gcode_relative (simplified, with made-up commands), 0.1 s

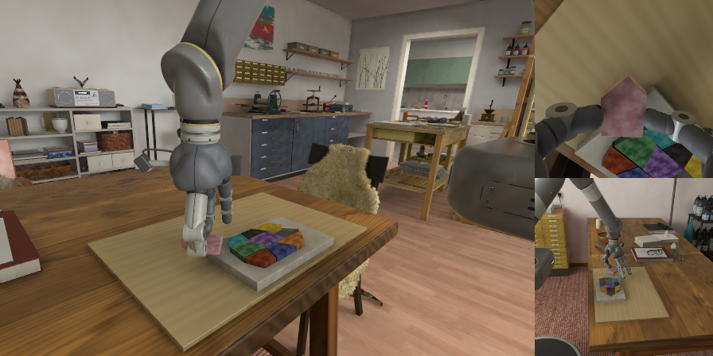R 465 320 824, 3 -2 -100, 78 -62 4, 37, tips 0 -32 158, 30 101 174, 0 28 160, -30 98 175. Camera 42 543 1070, 73 -63 -27, -64 -77 4

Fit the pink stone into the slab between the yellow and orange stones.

G91 G1 X-0.8 Y-15.5 Z0.0 A0.1 B0.0 C-11.2 S21.7
M100 (index) 0.0 -1.4 0.5
